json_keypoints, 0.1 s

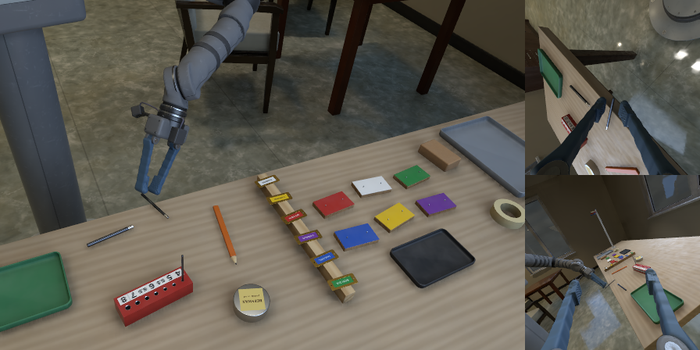R 394 -311 995, 44 89 -7, 85 -44 -28, 124. L 426 126 773, 31 -55 -77, -12 78 -61, 26. Camera 1124 -188 1501, -54 52 -66, 61 78 11
{"right": {"points": [341.0, -418.7, 1003.1, 332.7, -279.6, 1015.2, 455.2, -343.2, 974.3]}, "left": {"points": [388.3, 191.6, 866.1, 422.7, 143.6, 759.1, 428.5, 107.5, 787.0]}}

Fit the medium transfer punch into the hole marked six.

{"right": {"points": [341.2, -418.7, 1003.1, 332.8, -279.5, 1015.2, 455.3, -343.0, 974.2]}, "left": {"points": [375.8, 211.3, 841.4, 421.9, 142.9, 751.2, 426.2, 114.2, 786.8]}}
